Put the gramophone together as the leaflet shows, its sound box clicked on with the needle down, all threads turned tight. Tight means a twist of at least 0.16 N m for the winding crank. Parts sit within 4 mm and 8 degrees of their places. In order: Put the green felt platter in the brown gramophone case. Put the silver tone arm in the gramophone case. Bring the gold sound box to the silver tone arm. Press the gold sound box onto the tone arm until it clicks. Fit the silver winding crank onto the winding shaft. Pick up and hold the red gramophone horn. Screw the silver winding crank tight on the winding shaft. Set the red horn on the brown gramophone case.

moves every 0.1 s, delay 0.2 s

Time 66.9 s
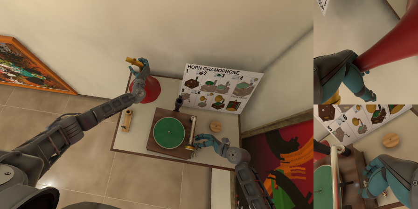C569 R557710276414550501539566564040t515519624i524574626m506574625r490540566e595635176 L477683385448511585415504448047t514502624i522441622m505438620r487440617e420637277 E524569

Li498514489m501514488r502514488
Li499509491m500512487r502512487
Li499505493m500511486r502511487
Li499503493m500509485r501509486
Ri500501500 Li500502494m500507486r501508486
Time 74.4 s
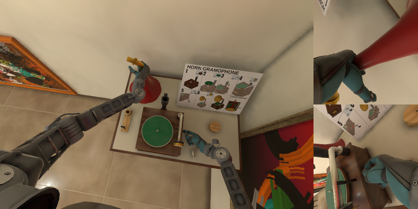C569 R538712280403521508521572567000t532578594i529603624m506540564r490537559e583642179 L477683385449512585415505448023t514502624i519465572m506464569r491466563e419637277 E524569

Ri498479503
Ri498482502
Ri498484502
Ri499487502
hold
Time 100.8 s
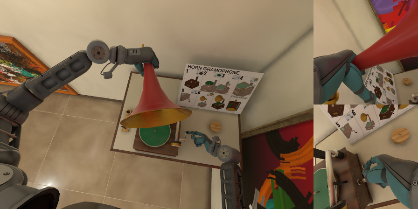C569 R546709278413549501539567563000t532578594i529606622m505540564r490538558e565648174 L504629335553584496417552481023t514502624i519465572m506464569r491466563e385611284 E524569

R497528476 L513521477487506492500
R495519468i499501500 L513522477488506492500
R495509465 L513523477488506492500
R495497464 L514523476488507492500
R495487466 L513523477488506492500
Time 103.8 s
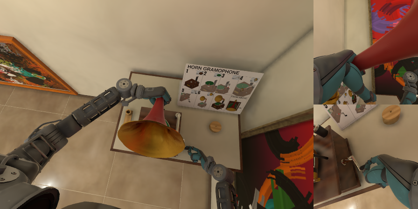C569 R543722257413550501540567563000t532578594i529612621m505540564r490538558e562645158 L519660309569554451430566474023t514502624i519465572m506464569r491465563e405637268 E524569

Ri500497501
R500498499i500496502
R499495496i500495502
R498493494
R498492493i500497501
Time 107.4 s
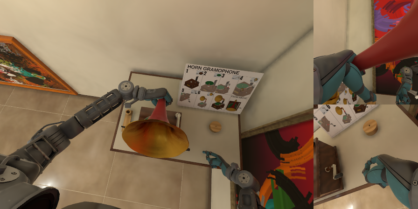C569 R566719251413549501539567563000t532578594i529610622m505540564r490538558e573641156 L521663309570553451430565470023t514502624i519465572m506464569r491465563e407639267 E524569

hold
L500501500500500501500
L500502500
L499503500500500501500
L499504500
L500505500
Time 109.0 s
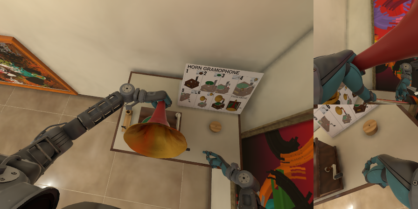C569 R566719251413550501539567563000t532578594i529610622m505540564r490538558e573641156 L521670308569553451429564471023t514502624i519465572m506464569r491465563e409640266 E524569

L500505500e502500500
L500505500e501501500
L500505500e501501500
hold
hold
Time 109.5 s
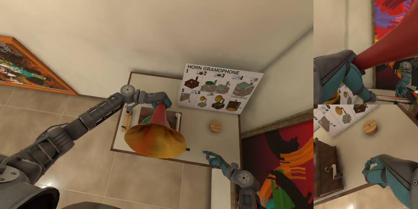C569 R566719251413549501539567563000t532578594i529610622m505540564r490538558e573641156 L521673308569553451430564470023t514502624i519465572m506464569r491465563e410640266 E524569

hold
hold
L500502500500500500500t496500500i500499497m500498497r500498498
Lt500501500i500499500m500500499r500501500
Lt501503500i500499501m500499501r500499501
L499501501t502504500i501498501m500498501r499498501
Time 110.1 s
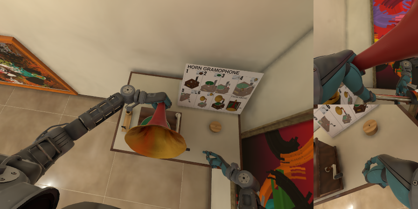C569 R566719251413550501539567563000t532578594i529610622m505540564r490538558e573641156 L521673308569555453429565471023t512502624i519465572m505464569r491466563e410640266 E524569

Lt501500500
Lt500495500i500499503m500498503r499498503
Lt500492500i501485535m500486533r499486536
Lt501492500i502455548m499462548r497452553
Lt501494500i501456538m499459541r499457543
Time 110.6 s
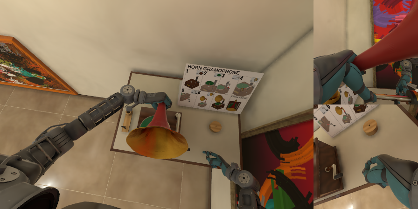C569 R566719251413549501539567563000t532578594i529610622m505540564r490538558e573641156 L521673308569555453429564471023t514502624i520464578m505462575r490465569e410640266 E524569

Li500469513m499469518r499466517
Li500488502m499484505r500488503
Li500494501m500492502r500492502
Li500496501m500495502
Lm500497501r500497501
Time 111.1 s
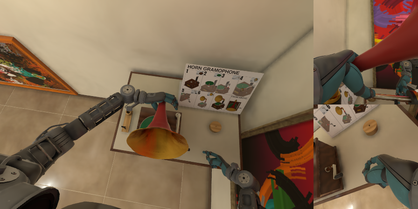C569 R566719251413550501539567563000t532578594i529610622m505540564r490538558e573641156 L521673309569554452429564471062t515494625i521416625m504417624r488417621e410640266 E524569

L499500500i500499500
L492494505i500499500m500499500r500499500
L484487511
L475480518
L469476521
L466473522e478485509
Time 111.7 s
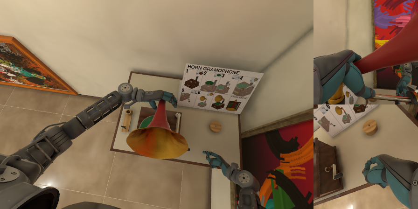C569 R566719251413550501539567563000t532578594i529610622m505540564r490538558e573641156 L517670311569554452429564471066t515494624i521413625m504413625r488413622e408639267 E524569

L465473521499500499500e478484509
L466473518
L467475515
L472479513
L478483510
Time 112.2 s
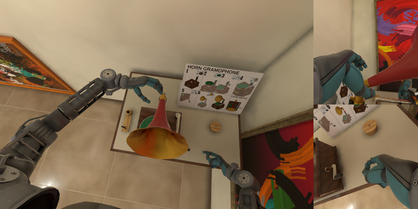C569 R566719251413549501539567563000t532578594i529610622m505540564r490538558e573641156 L497655323569553452430565470066t515494624i521413625m504413625r488413622e395630271 E524569

L488490506
hold
hold
hold
hold
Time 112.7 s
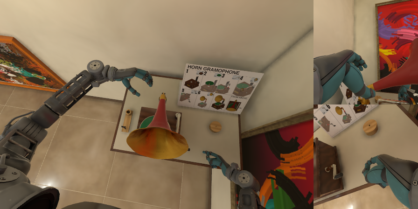C569 R566719251413549501539567563000t532578594i529610622m505540564r490538558e573641156 L489649327569553452430565470066t515494624i521413625m504413625r488413622e391628272 E524569

L500500500
hold
hold
hold
hold
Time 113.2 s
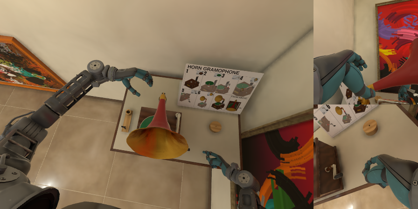C569 R566719251413550501539567563000t532578594i529610622m505540564r490538558e573641156 L489649327569553452430565470066t515494624i521413625m504413625r488413622e391628272 E524569

hold
hold
hold
hold
hold
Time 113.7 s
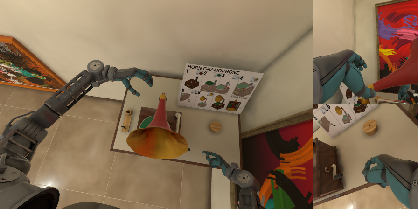C569 R566719251413550501539567563000t532578594i529610622m505540564r490538558e573641156 L489649326569553452430565470066t515494624i521413625m504413625r488413622e391628272 E524569

done
